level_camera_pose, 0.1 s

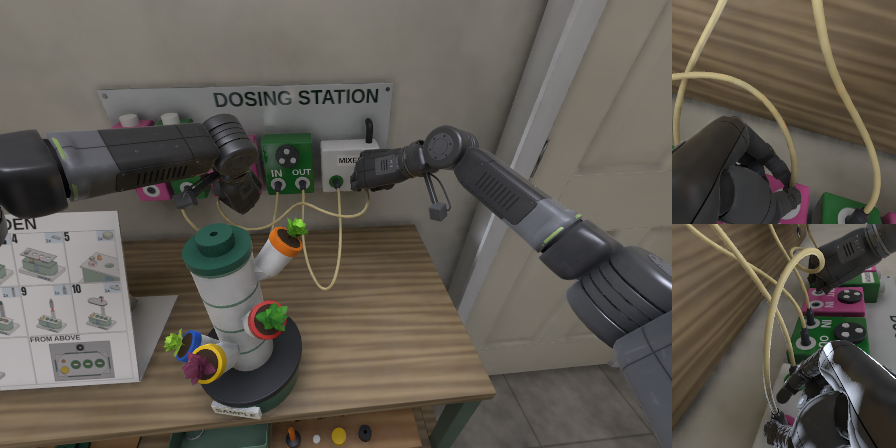R 69 355 591, -9 70 70, -99 -4 -10, 9, tips 16 30 124, 15 64 125, 6 44 74, -10 40 66, -22 39 60. L -250 356 561, -67 36 65, -51 -86 -5, 0, tips 16 -38 124, 16 -55 125, 7 -44 69, -10 -40 61, -21 -40 55. Base. Head 0 33. Camera 549, 0 61 79, 100 0 0
R517589398491570570401496490009t500500500i500500500m500500500r500500500l500500500 L438589390433536565449414495000t500500500i500500500m500500500r500500500l500500500 B500500500 E500500

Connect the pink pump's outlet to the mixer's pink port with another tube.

R517589398491571570401496490009i499500500 L437588392435540565444417495001t505461478i509539475m500500497r500499497l500500498
